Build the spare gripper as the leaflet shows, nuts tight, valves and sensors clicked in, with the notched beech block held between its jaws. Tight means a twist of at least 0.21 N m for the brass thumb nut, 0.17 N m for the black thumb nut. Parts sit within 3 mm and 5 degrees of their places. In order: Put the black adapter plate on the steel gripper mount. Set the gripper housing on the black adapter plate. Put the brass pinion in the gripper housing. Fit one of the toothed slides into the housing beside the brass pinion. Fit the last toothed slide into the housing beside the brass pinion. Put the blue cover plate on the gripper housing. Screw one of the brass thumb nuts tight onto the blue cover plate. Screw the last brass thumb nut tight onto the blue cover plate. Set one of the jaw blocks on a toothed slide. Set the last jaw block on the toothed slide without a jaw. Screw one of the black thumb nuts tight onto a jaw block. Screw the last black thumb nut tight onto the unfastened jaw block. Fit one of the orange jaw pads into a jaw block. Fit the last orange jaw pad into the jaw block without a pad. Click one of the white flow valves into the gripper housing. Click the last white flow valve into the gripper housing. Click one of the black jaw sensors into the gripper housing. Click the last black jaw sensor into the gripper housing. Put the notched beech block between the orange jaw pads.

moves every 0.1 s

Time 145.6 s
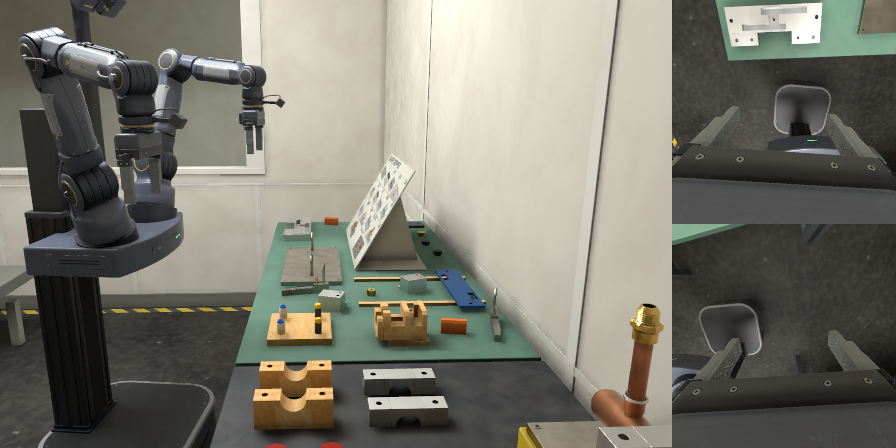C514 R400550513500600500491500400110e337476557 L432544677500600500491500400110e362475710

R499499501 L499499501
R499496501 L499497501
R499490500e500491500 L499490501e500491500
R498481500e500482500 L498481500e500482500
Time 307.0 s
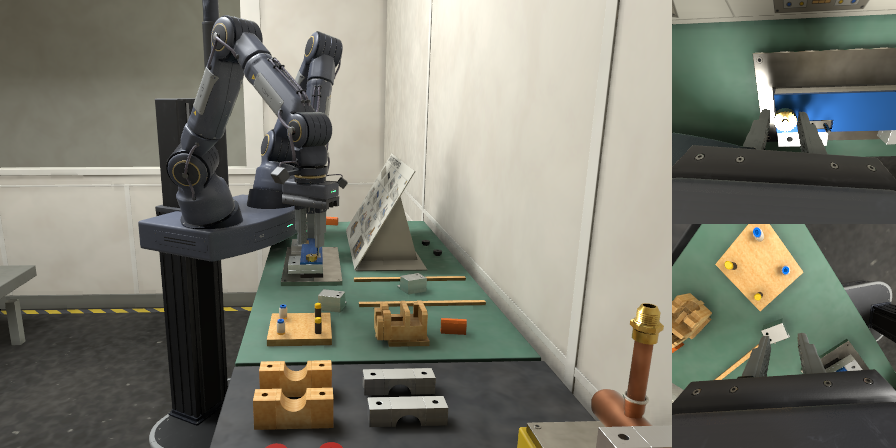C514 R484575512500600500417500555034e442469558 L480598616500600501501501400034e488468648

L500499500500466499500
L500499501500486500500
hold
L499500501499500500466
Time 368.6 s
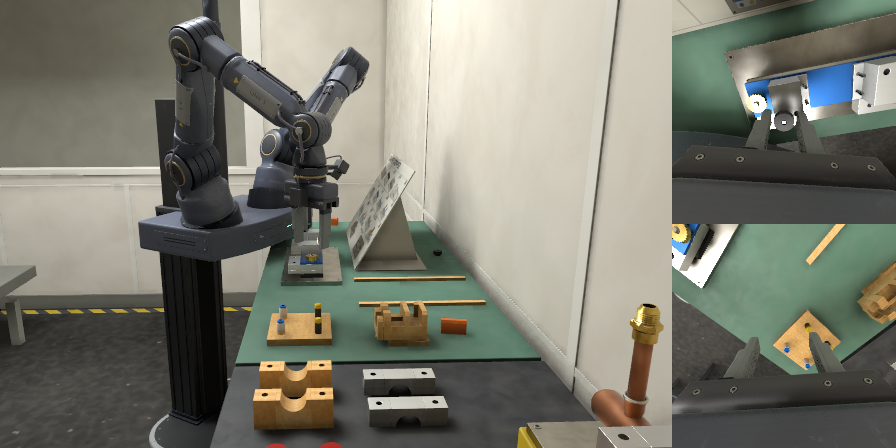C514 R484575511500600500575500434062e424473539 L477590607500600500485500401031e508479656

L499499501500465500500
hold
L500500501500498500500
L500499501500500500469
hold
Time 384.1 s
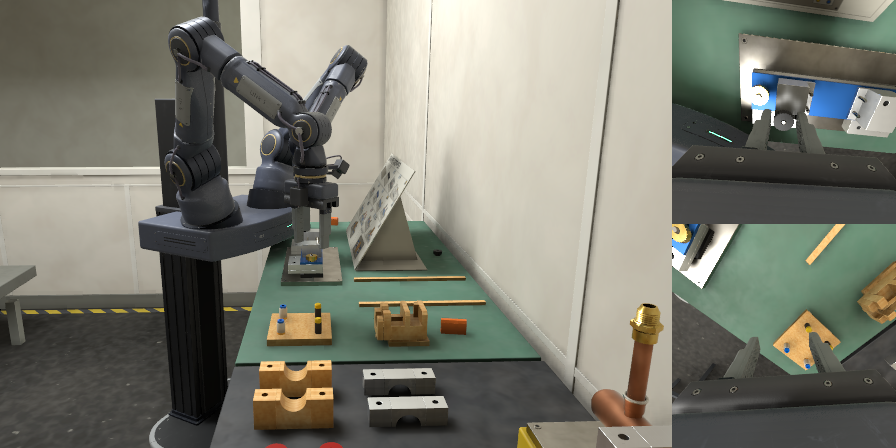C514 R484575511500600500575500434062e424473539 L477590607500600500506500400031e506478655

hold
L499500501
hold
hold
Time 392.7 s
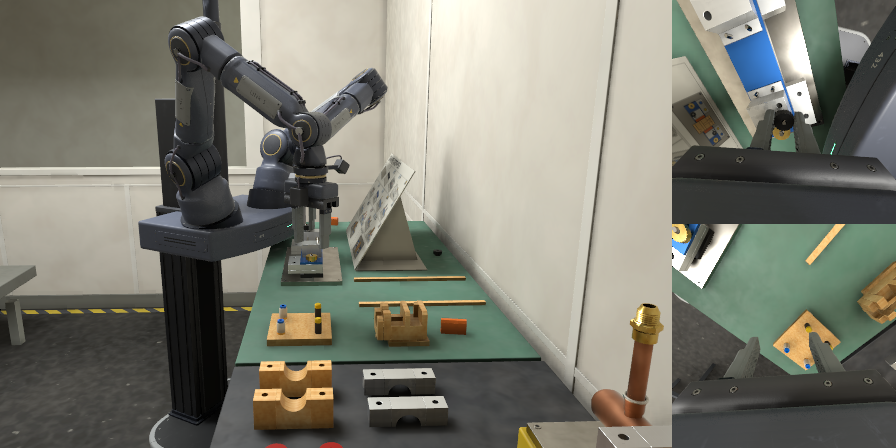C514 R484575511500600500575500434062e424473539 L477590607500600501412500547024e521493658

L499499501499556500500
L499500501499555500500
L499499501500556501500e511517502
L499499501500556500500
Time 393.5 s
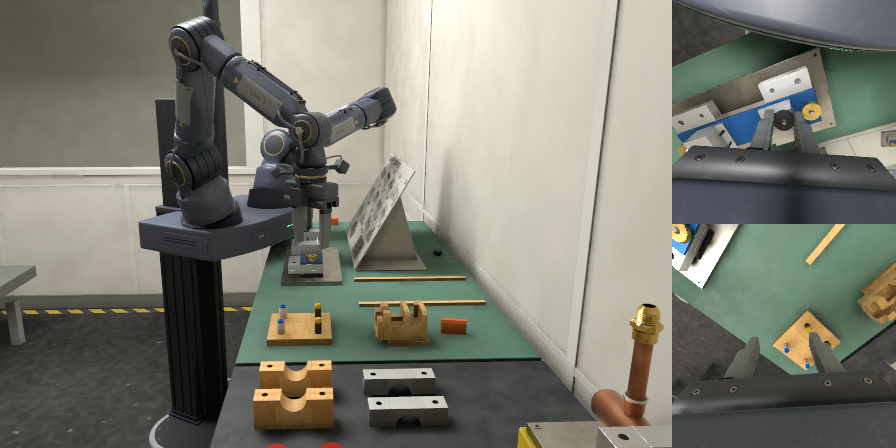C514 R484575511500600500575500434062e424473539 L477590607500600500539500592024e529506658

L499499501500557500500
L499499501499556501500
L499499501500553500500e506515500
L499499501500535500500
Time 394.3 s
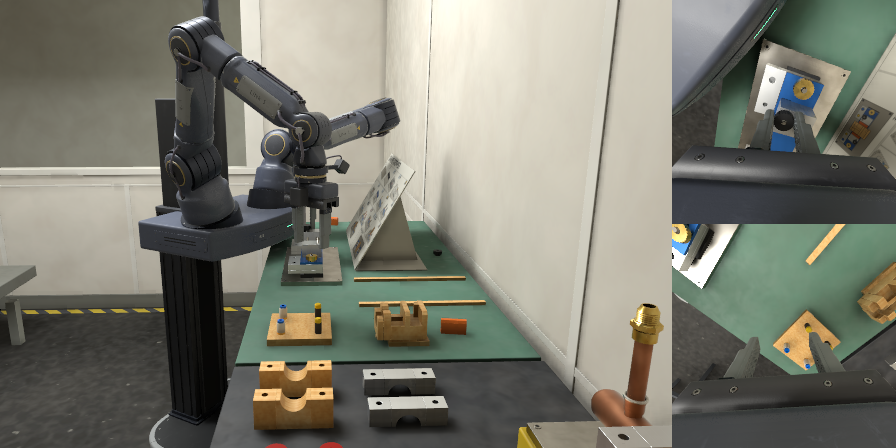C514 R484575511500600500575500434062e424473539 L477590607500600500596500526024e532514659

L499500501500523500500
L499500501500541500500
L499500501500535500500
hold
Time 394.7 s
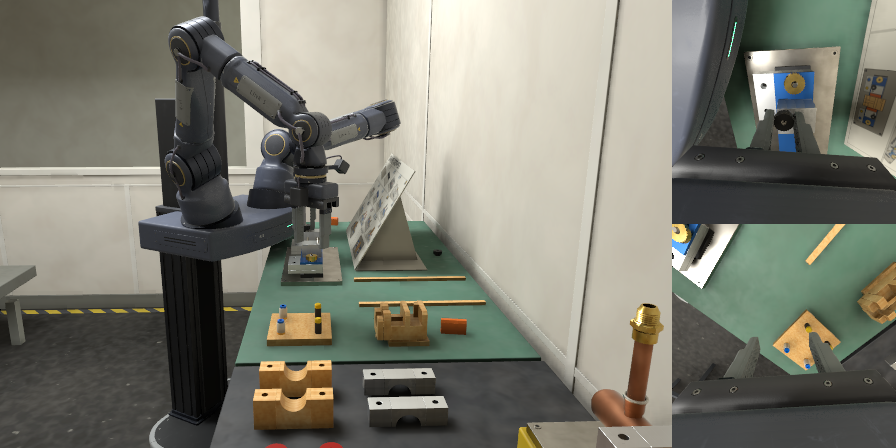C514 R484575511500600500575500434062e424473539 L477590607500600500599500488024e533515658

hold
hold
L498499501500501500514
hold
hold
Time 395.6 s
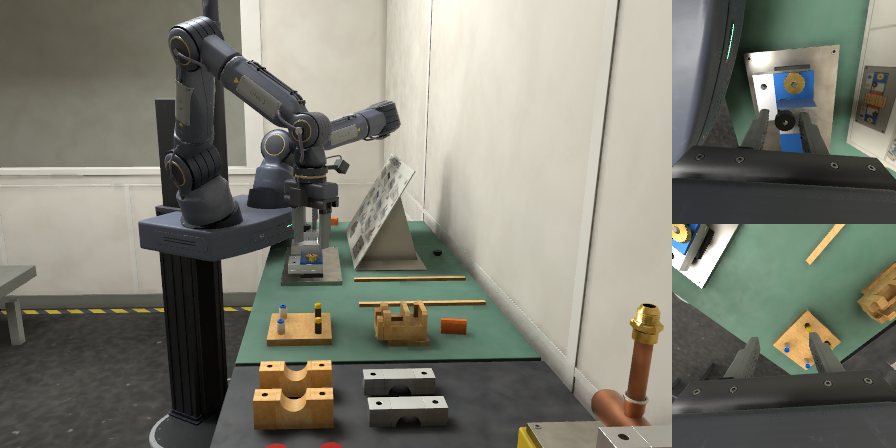C514 R484575511500600500575500434062e424473539 L477590607500600500599500487037e533516658

hold
L500487501
L501474501500497500500
L506468501500487500500
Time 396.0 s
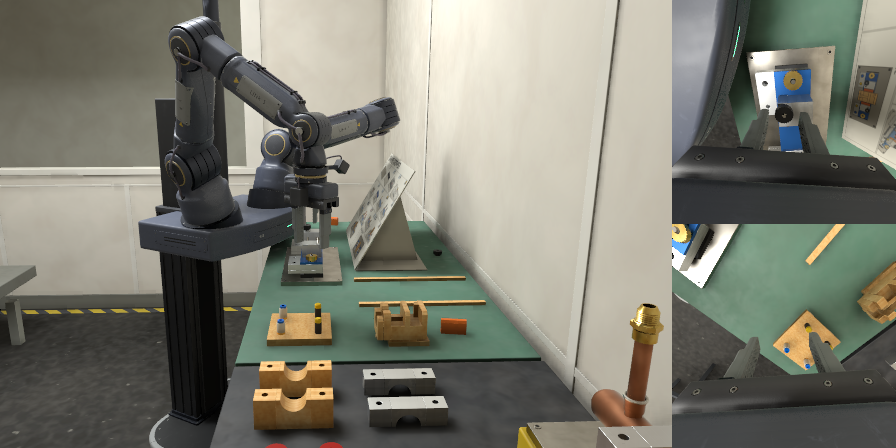C514 R484575511500600500575500434062e424473539 L477584607500600500599500490037e532513660

L512470503500476500500
L516476504500468500500e495482524
L519480504500463500500e495483525
L520483503500461500500e493482524
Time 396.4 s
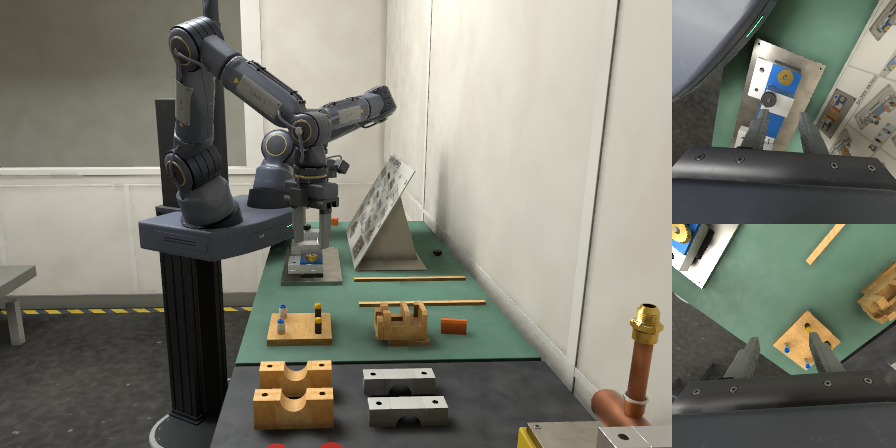C514 R484575511500600500575500434062e424473539 L483575608500600500596500529037e530505669

L520484503500461500500e491482522
L520485504500461500500e490483521
L520484504500461500500e489482520
L520484504501461500500e488482518
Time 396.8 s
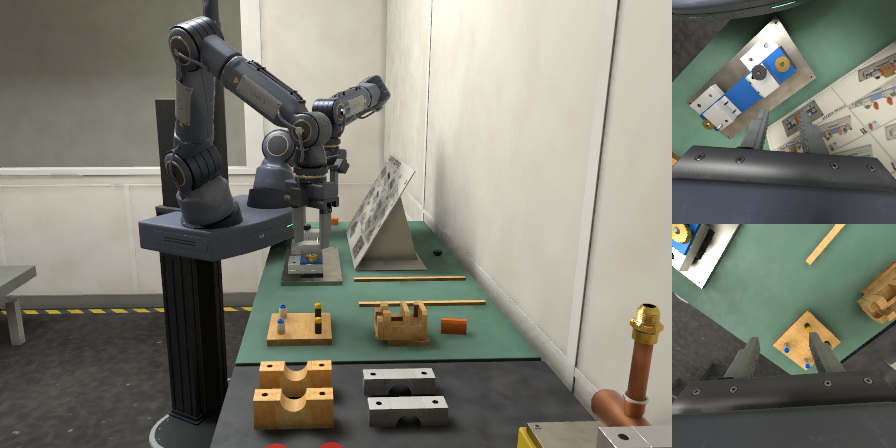C514 R484574511500600500575500434062e424473539 L493568609499600500560500580037e526497678

L519484504501461500500e487482516
L520484504500461500500e486482515
L520483504500461500500e486483514
L519484504500461500500
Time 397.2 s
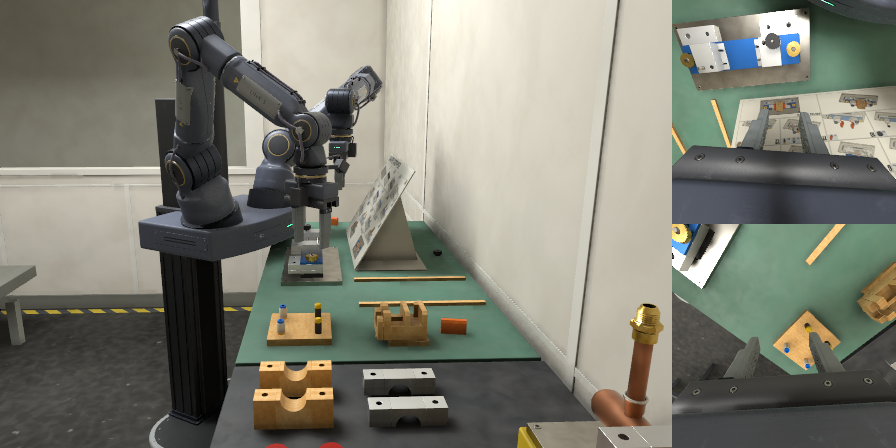C514 R484575511500600500575500434062e424473539 L501561611499600500508500600037e520490685

L520484503500461500500
L520483503500461500500
L520483504501461500500
L519484504501461500500e488488505
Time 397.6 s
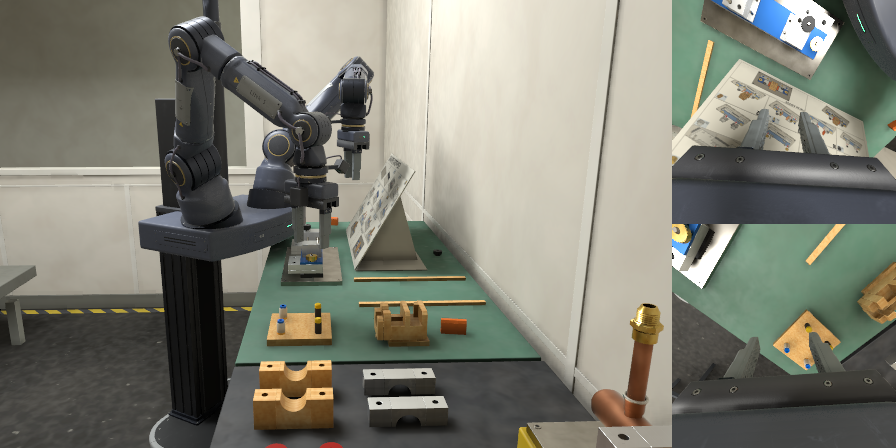C514 R484575511500600500575500434062e424473539 L510555612499600500453499588037e513483689

L519484503500461500500e489490504
L520484504500461500500e489490503
L520484504500461500500e488490501
L520484504500461500500e490491499
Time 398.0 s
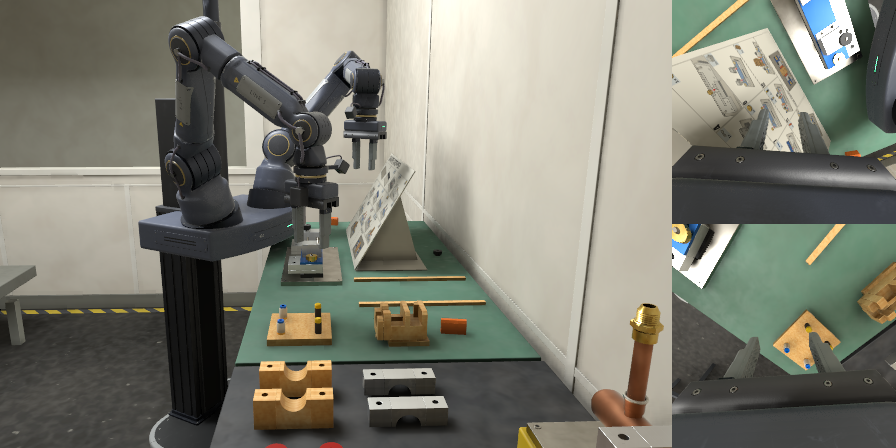C514 R484574511500600500575500434062e424473539 L517549613499600499418499557037e508479690

L520484504500460500500e491492498
L520485503500461500500e493494497
L521486503501461500500e495495496
L520487503501461500500e497497495
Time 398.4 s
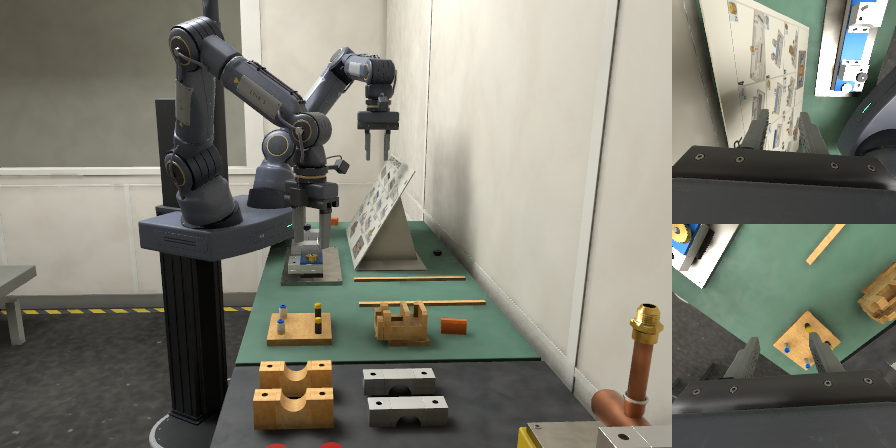C514 R484574511500600500575500434062e424473539 L527542614499600499400499496037e505476689

L521488503500461500500
L522490503500461500500
L523492503500461500500
L522494502500461500500
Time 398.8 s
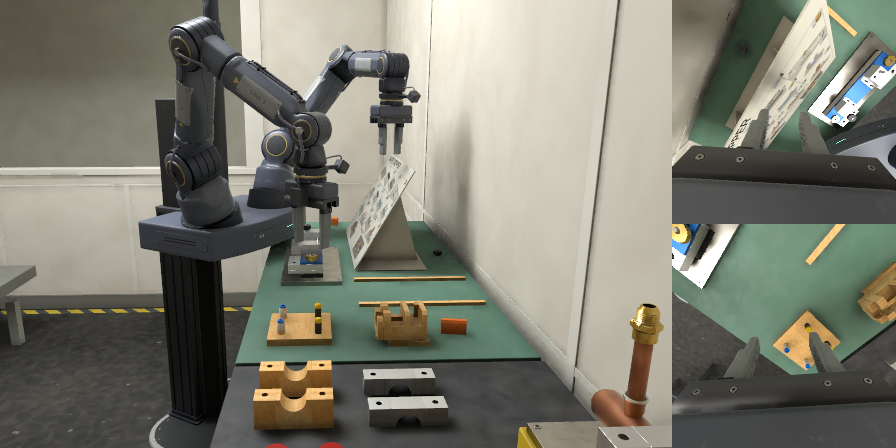C514 R484574511500600500575500434062e424473539 L536539615499600499418499443037e504475687

L524494503500460500500
L524496502500461500500
L525497502501461500500e508505491
L524498502501461500500e509506490
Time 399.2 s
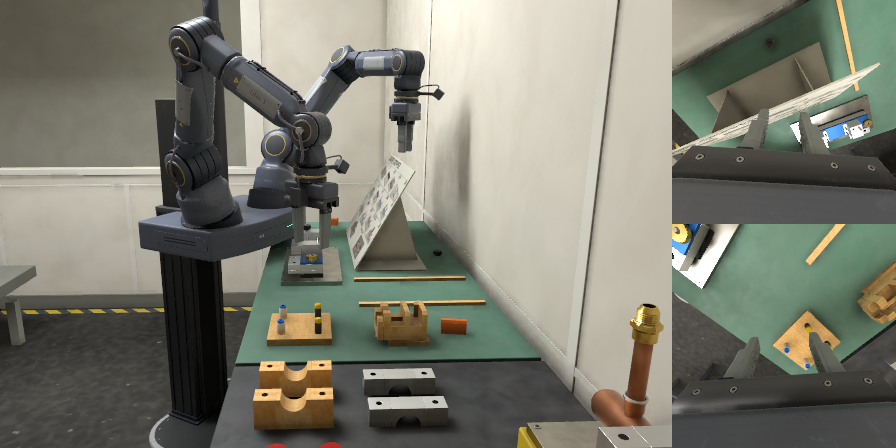C514 R484574511500600500575500434062e424473539 L546537615499600499460499408037e506475683

L525499502500461500500e509505490
L525499502500461500500e508505489
L525500502500461500500e508506488
L525501501500461499500e508507487
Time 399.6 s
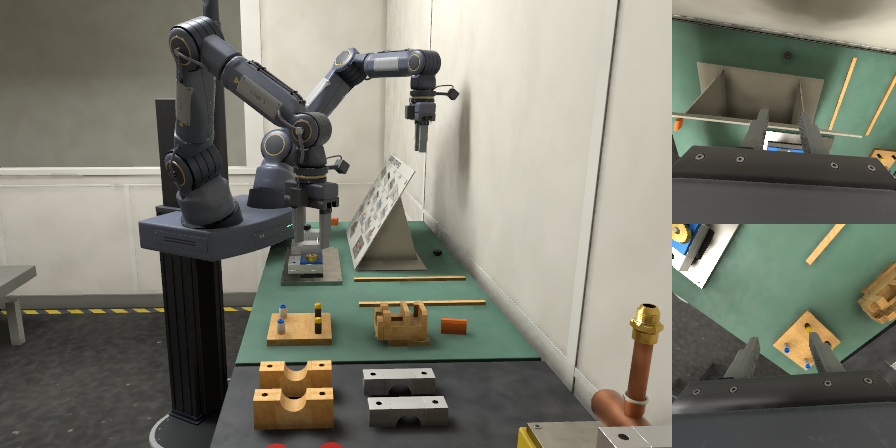C514 R484575511500600500575500434062e424473539 L557537616499600499515499401037e509477679

L525503501500460499500
L525509502500461500500
L524518502500462500500
L519536502500471500500
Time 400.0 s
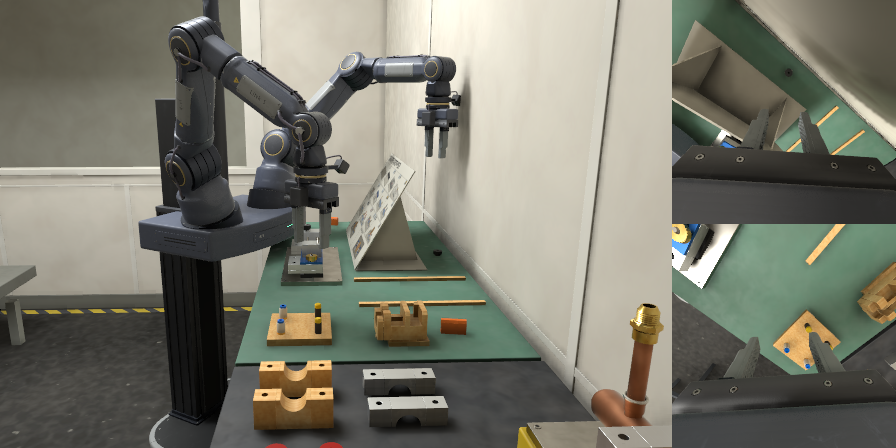C514 R485575511500600500575500434062e424473539 L568543616500600500564500423037e513481674

L512553501500481499500
L505565501500491500500e516518499
L501567501500497500514e518520499
L499566500e518521498
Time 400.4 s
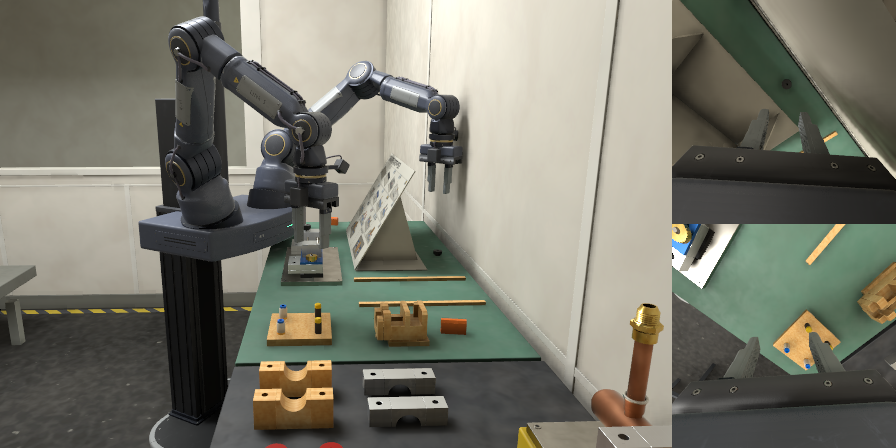C514 R485574511500600500575500434062e424473539 L570569616499600500573501432037e519488672

L499562500500500499500e516521496
L499555500
L499547501
L499533501
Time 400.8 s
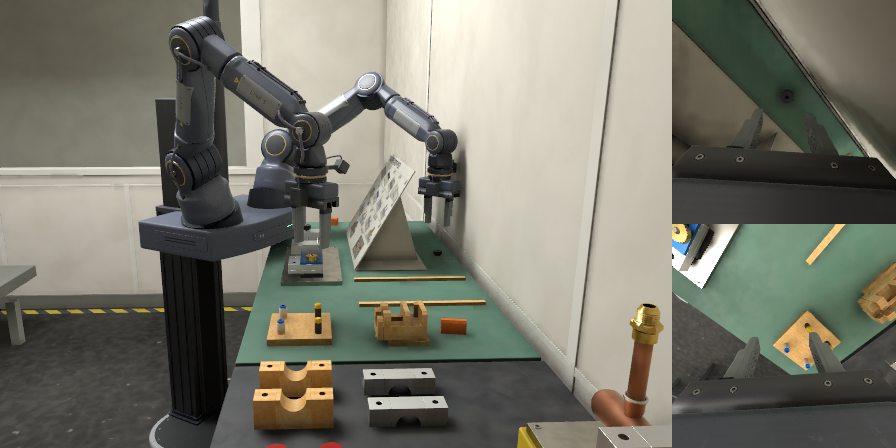C514 R484575511500600500575500434062e424473539 L570589616500600500573500432051e525496670

L499522501
L499511501
hold
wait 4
L499499500
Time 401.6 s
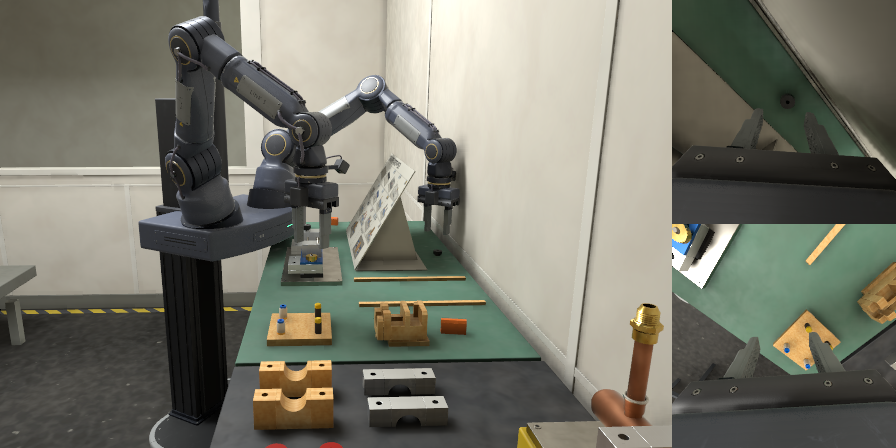C514 R484574511500600500575500434062e424473539 L570595616500600500573500432051e526498669

hold
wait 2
L499510501
L499521501
L499530501
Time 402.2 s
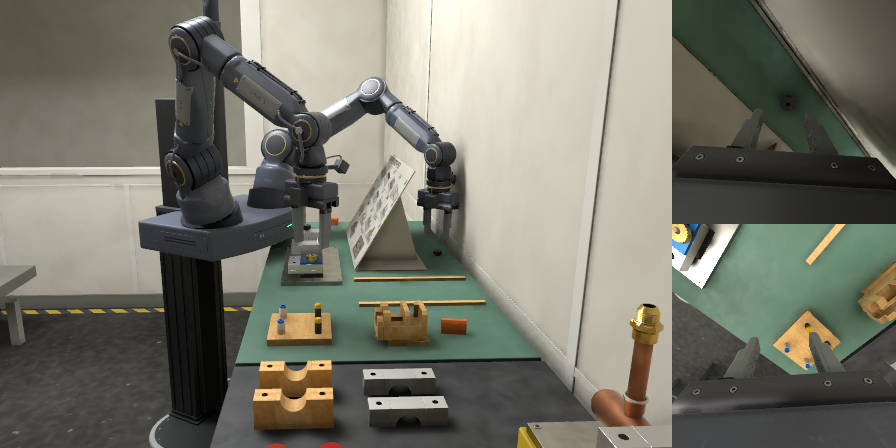C514 R484574512500600500575500434062e424473539 L570598616500600500573500432051e528500668

L499531501
L499526502e508517498
L499519501
L499509501
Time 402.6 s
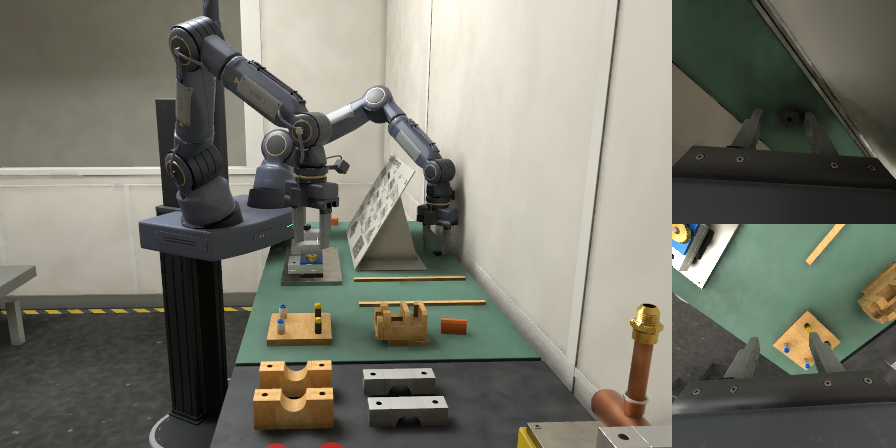C514 R485575511500600500575500434062e424473539 L570610616500600500573500432051e530506667

L499503500
hold
hold
L500499501500500500460
L499499501500500500460
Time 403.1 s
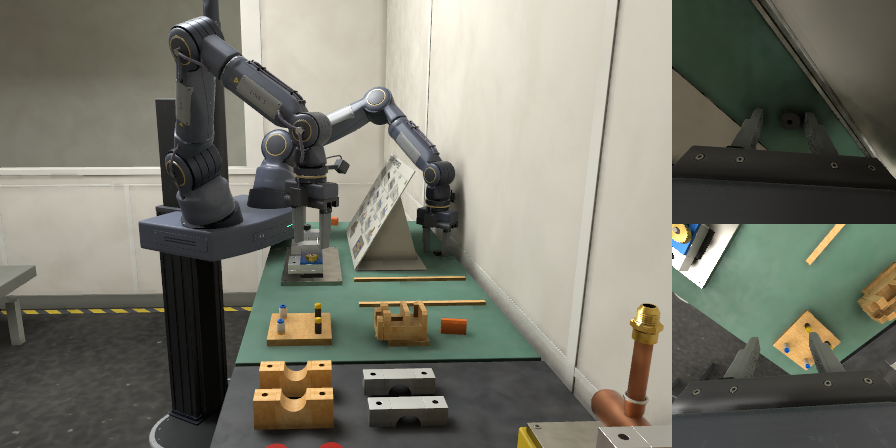C514 R484574511500600500575500434062e424473539 L570611616500600500573500432051e531507667

L499499500500500500460
L499499500500500500460
L499499500500500500467
L499499501
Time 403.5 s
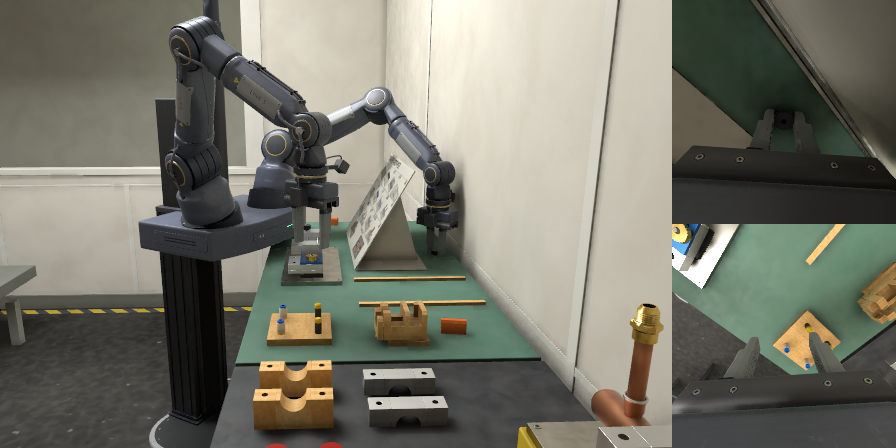C514 R484575511500600500575500434062e424473539 L570611616500600500573500432024e531507667

hold
hold
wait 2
R490499493500502500500 L499487500
R480499485500504500500 L499472500
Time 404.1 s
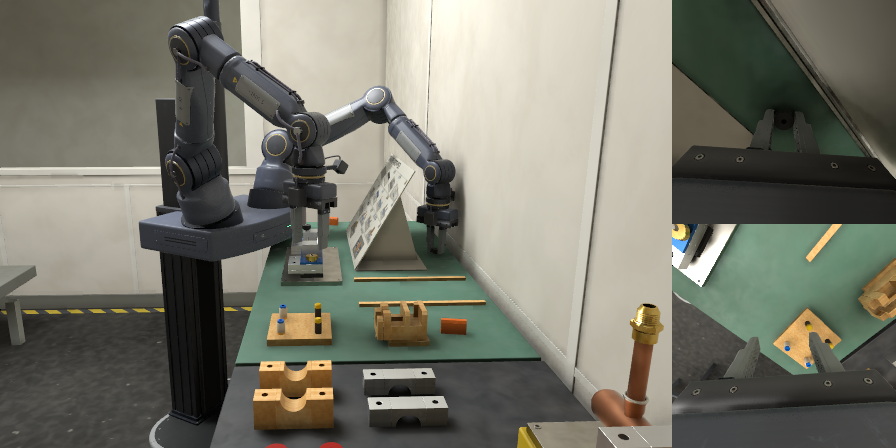C514 R482575510499600500574500433062e424473539 L570608616500600500573500432024e530506667

R469499476500506500500 L499454500
R464500472500507500500 L499445501
R464500471500508499500 L500436501e485474510
R468499475500507499500 L500434501e485476510
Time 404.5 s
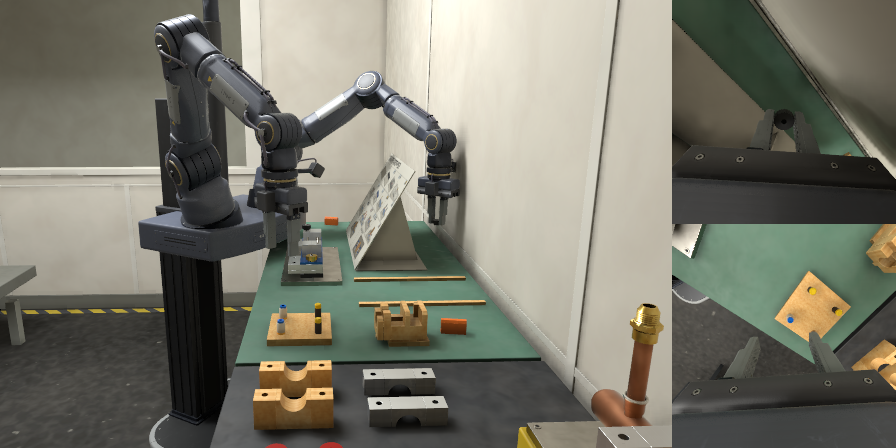C514 R469575498500600500567500426062e417472538 L570585616500600500573500432024e525495670

R475499481500505500500 L500431501e484477507
R484499488500503500500 L499433501e484479503
R491500494 L499432501e485482501
R496499498499501500500 L498432500e486484499
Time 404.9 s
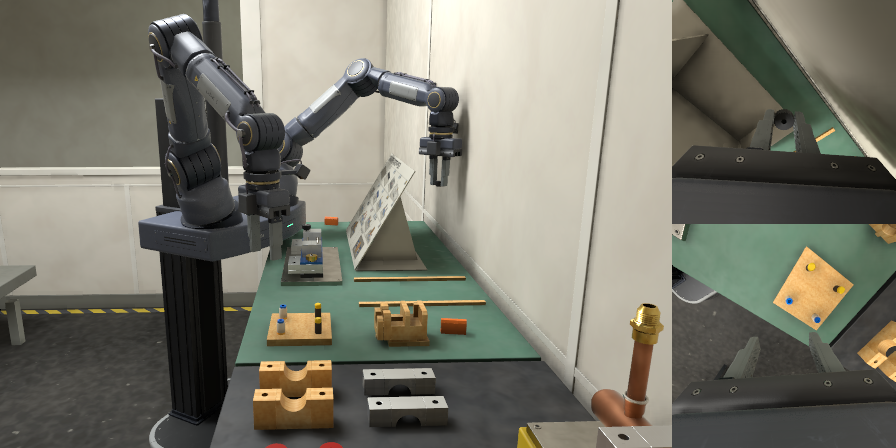C514 R463575494500600500564500423062e414472537 L570557616500600500573500432024e518486673

L490435497e486485497
R500499501 L479442491
L462462483
L448481475
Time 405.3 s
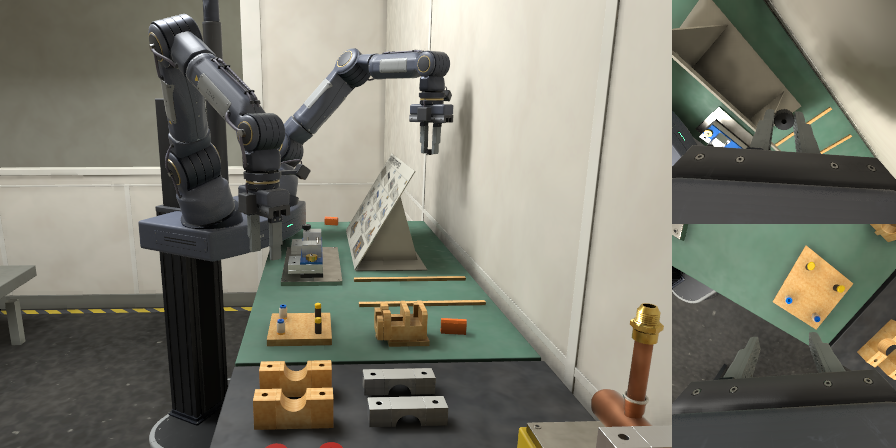C514 R463575494500600500564500423062e414472537 L559538611500600500573500432024e511479672

L440496472
L439501471
L440509472
L440517471e492495491
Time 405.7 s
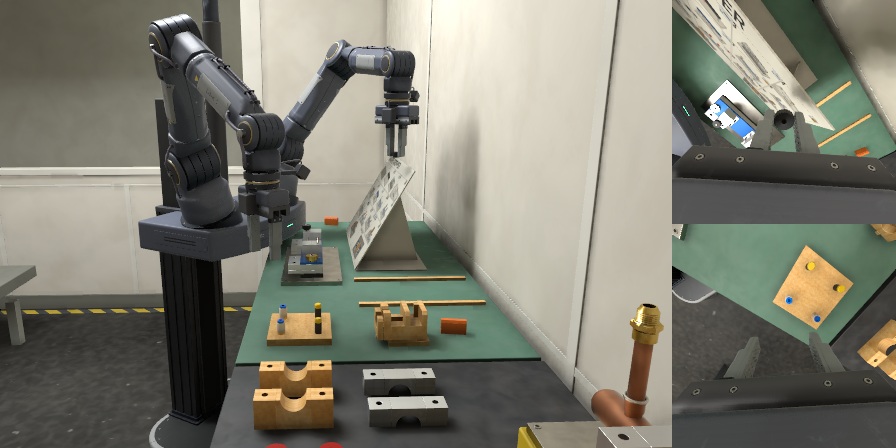C514 R463575494500600500564500423062e414472537 L534540599500600501573500432024e503472670

L446525473e497499487
L448533473e500502482
L451537474
L451539474
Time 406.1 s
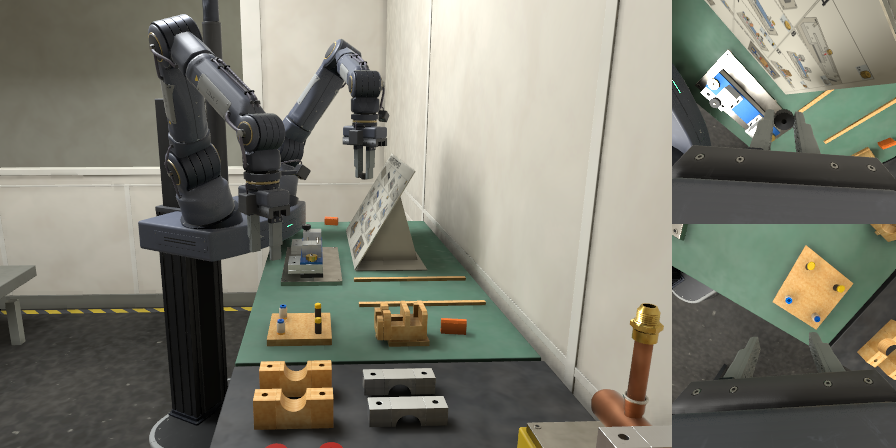C514 R463575494500600500564500423062e414472537 L513553587500600501573500432024e502473663

L453538475
L453538475
L453538475
L456537477e497513462
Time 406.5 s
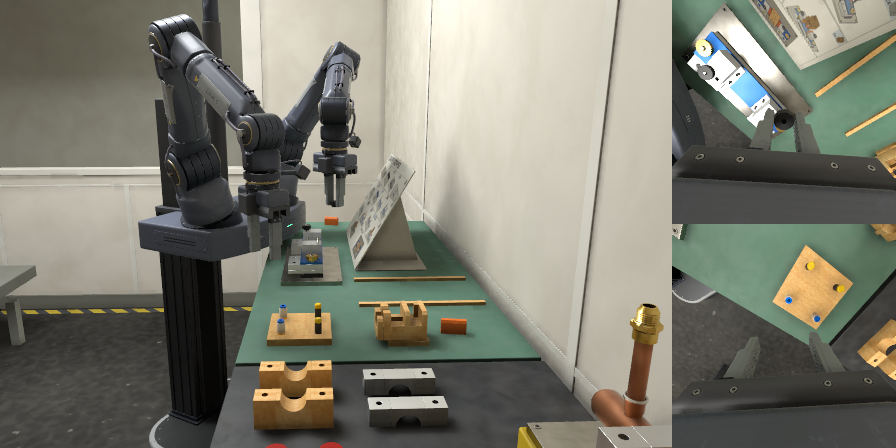C514 R463575493500600500564500423062e414472537 L494569577500600501573500432024e501476648

L465536482e498515466
L476534488e499514473
L487528495e501511481
L495521499
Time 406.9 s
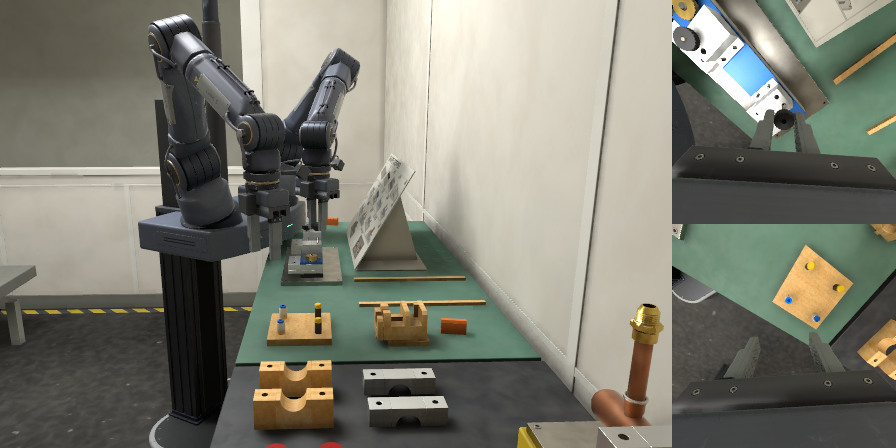C514 R463575493500600500564500423062e414472537 L486583572500600500573500432024e500481637

L499511501
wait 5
R500499502 L500499502
hold
R500498502
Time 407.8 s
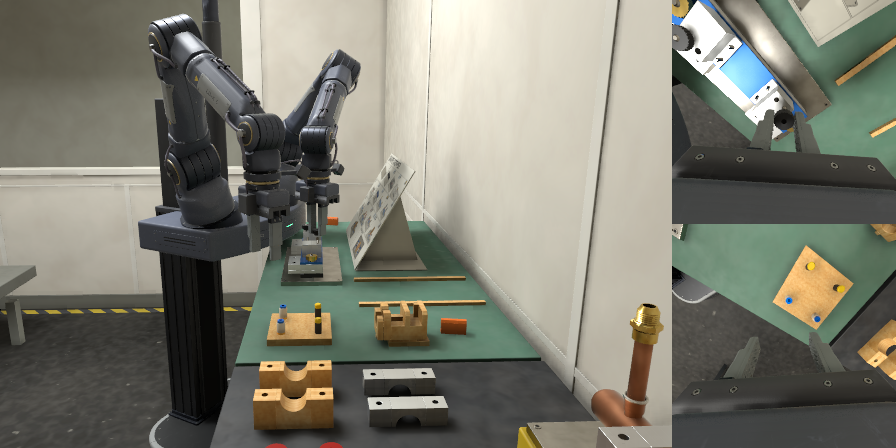C514 R463575494500600500564500423062e414472537 L486584572500600500573500432024e500482635

R500498502
hold
L500500501
L500501501
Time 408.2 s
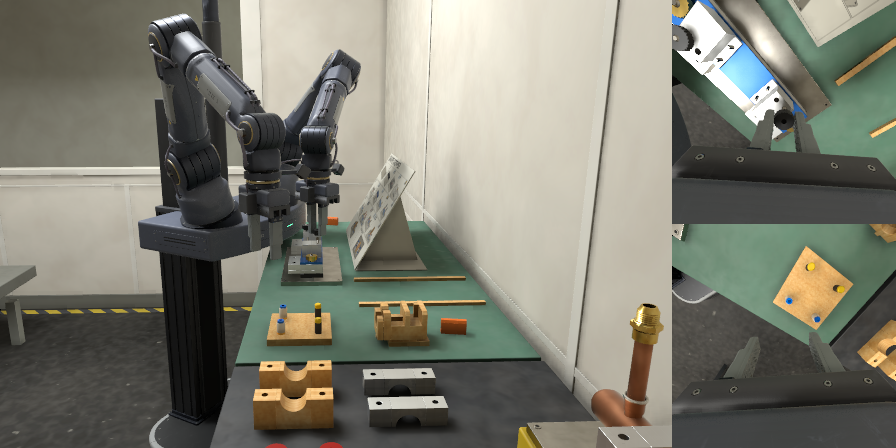C514 R463574494500600500564500423062e414472537 L486585572500600500573500432024e501482635

L500502502
L500503502500500499500
L500504502
L499505502
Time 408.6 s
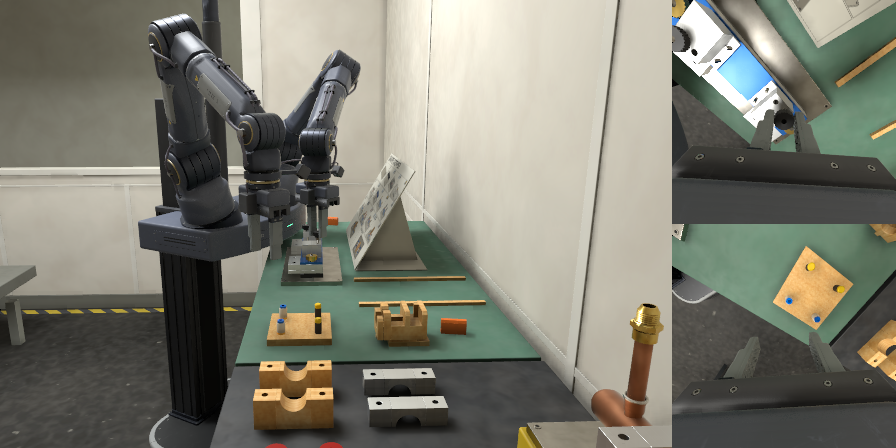C514 R463574494500600500564500423062e414472537 L486586572501600500573500432024e500483635

L499505502
L500505501
L500505501
L500504501
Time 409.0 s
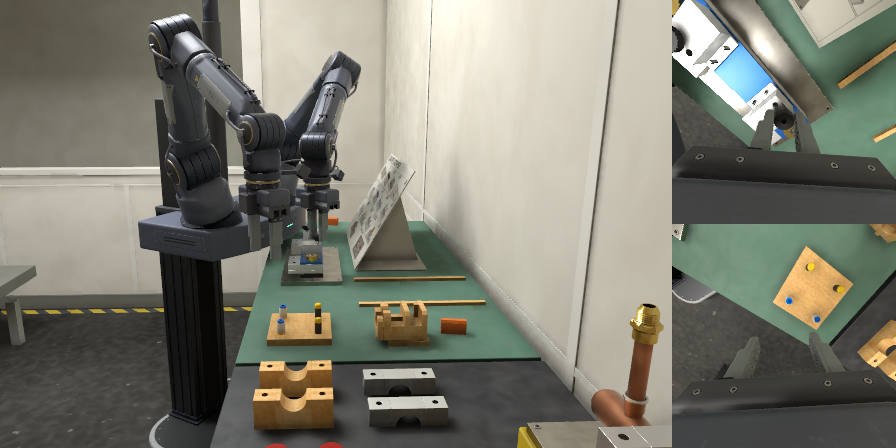C514 R463574494500600500564500423062e414472537 L486589572501600500573500432024e501483633

L499504501
hold
L500499501
hold
hold
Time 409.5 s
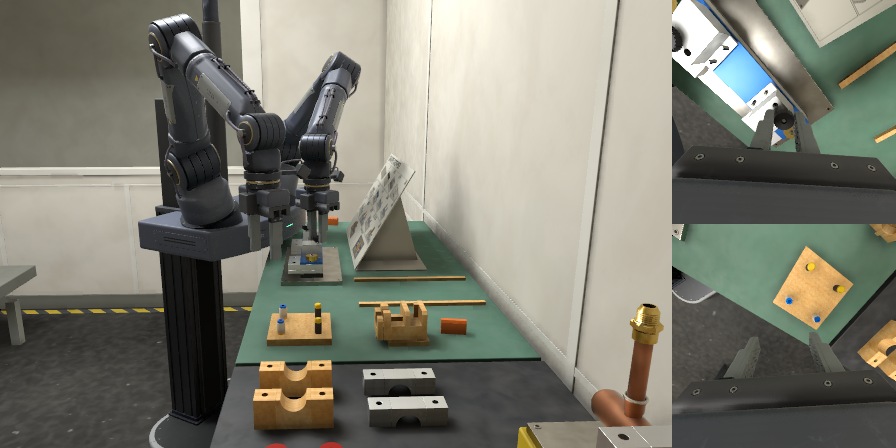C514 R463574494500600500564500423062e414472537 L486589572501600500573500432024e501484633

hold
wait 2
L499500502500523500500
L499500502500546500500
L500500502500557500500e518514504
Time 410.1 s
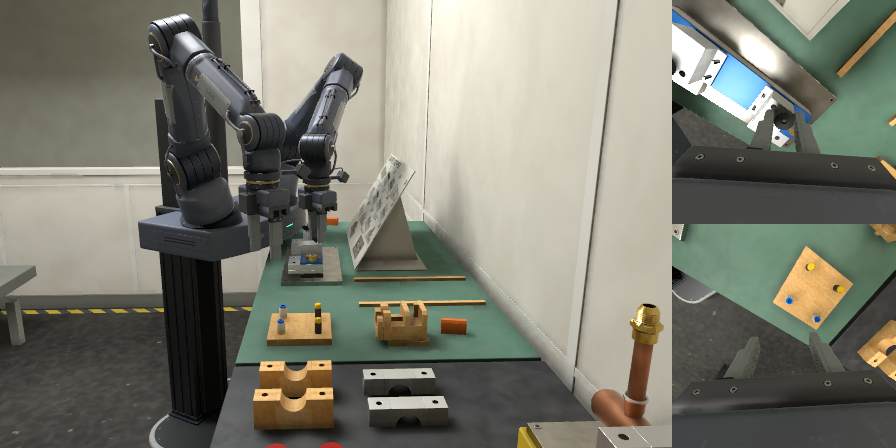C514 R463574494500600500564500423062e414472537 L486589572501600500558500419024e503485634

L500500502500557501500
L500500501501557501500
L499500501501557500500e516515502
L499500501500558500500
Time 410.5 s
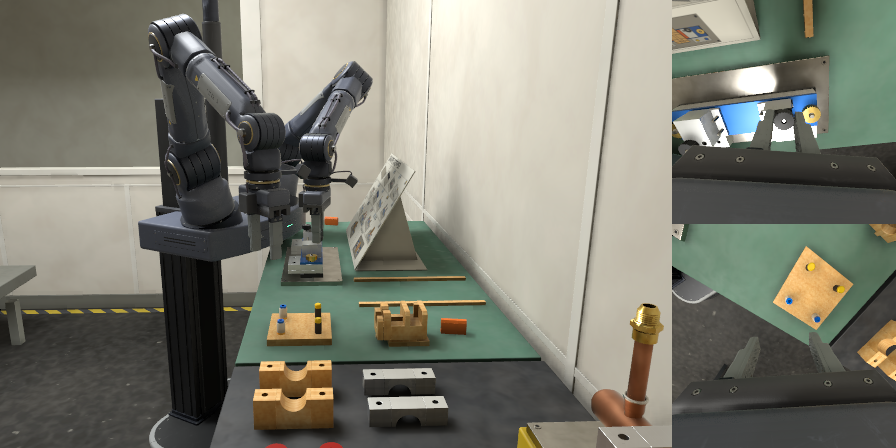C514 R463574494500600500564500423062e414472538 L486589572501600501471501404024e509491635

L500500502500557500500
L500500501500558500500e514516502
L499500501500558500500
L499500501501557500500
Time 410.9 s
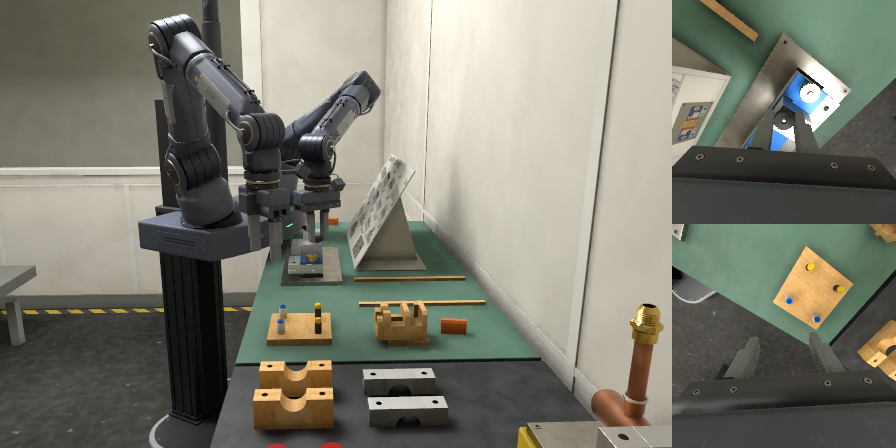C514 R463574494500600500564500423062e414472537 L486589572501600500415501447024e515497636

L499500501501558500500e512516501
L500500501500558500500
L500500501500557501500
L500500502500558500500e510516502
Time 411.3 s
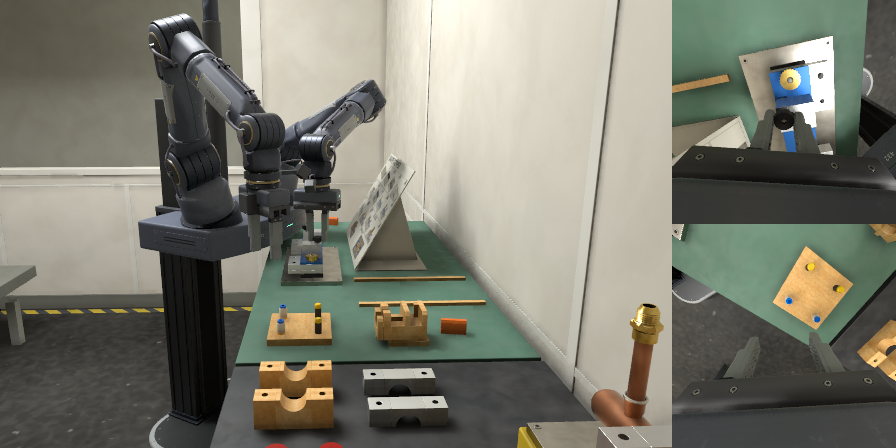C514 R463574494500600500564500423062e414472537 L486589572500600500406500534024e519503637

L499500502500558500500
L499500502500557500500
L499500501500558500500e508516500
L500500501500558500500
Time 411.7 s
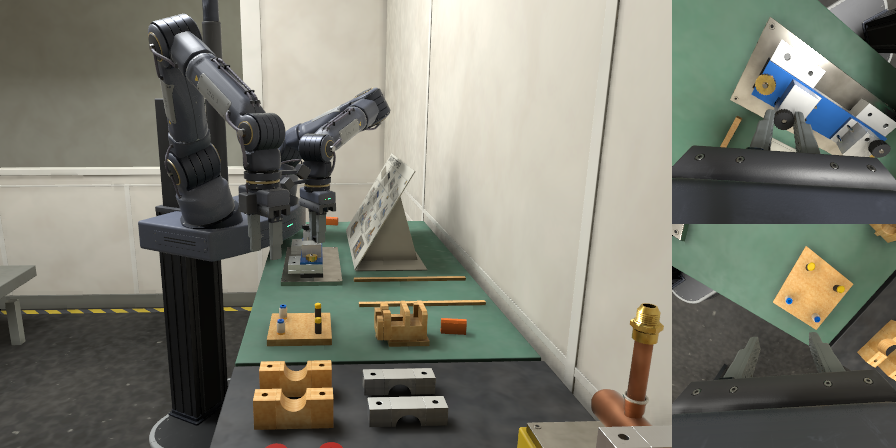C514 R463574494500600500564500423062e414472537 L486589572501600500460500592024e523508637

L500500501500558500500
L499500501500557500500e506514500
L499500502500558500500
L500500502500558500500
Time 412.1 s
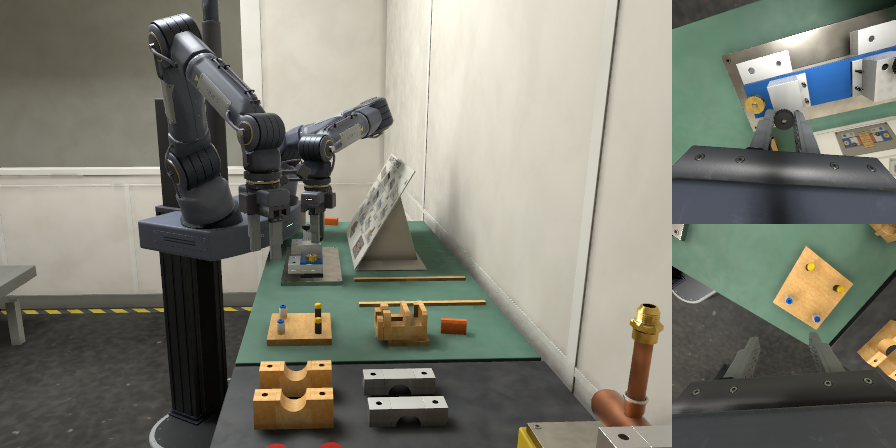C514 R463574494500600500564500423062e414472537 L486589572501600500530500595024e525514637

L500500502501558500500e504513499
L500500502501558500500
L499500502500557500500e504513500
L499500502500557500500
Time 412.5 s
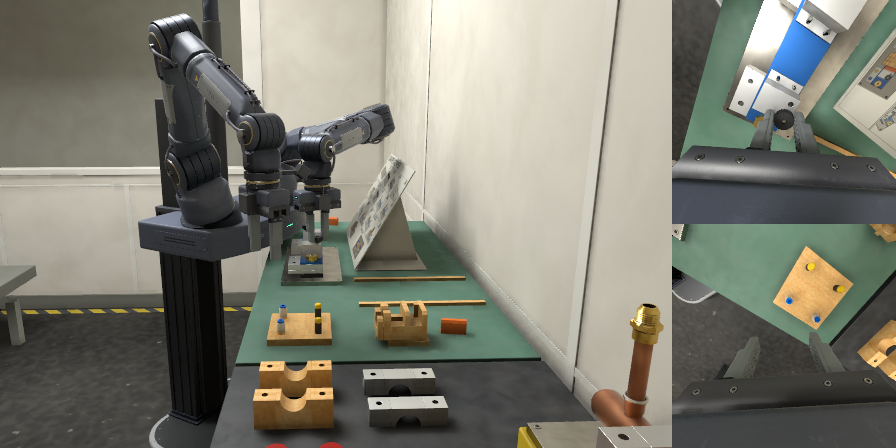C514 R463574494500600500564500423062e414472537 L486589572501600500590499543024e527518637

L499500502500554500500e503512499
L500500502500536500500
hold
hold
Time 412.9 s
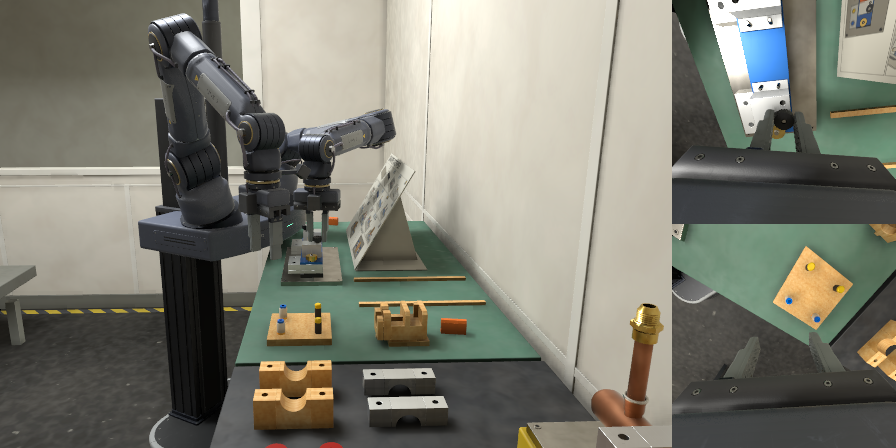C514 R463574494500600500564500423062e414472537 L486589572500600500599500483024e527521637

L499500502500500500500
hold
L499500502501500500514
L499500502501500500507
L499500502500499500500
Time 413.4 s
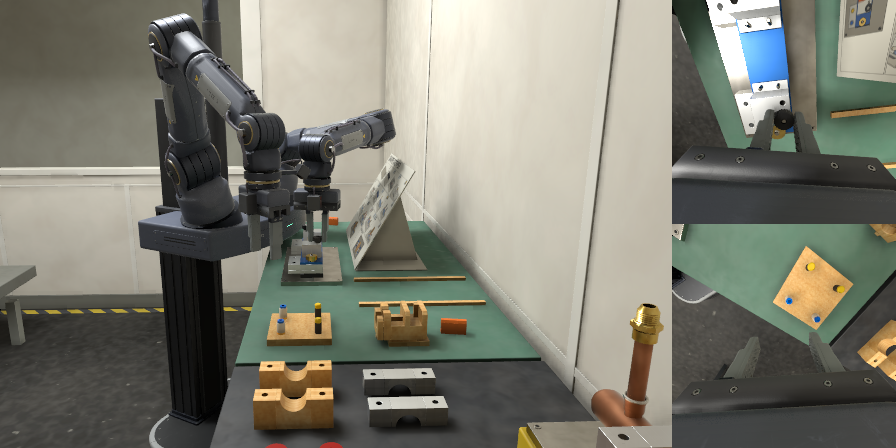C514 R463574494500600500564500423062e414472537 L486589572501600501598500482024e527521637

hold
hold
L500499501
L500499501500496500500
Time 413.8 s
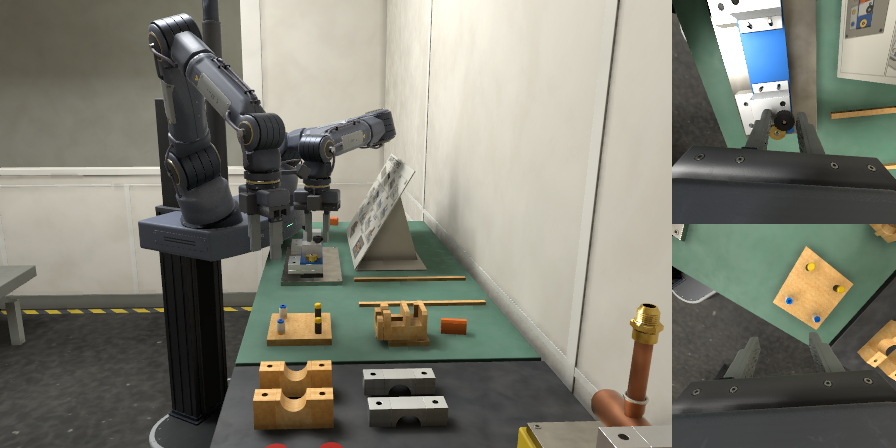C514 R463574494500600500564500423062e414472537 L486589572500600500599500484031e527521637

L500499501500478500500
L499499501500457500500e498493500
L499499501500446500500
L500499501500444499500e497491500
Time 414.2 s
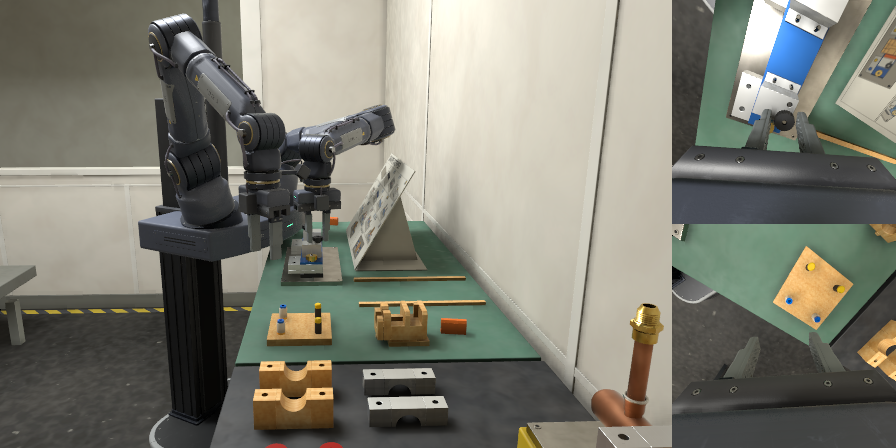C514 R463574494500600500564500423062e414472537 L486589572500600501591500541031e527518637

L500499501500444499500
L500499501499443500500e497491500
L500499501499443500500
L499500502500443500500e496490500
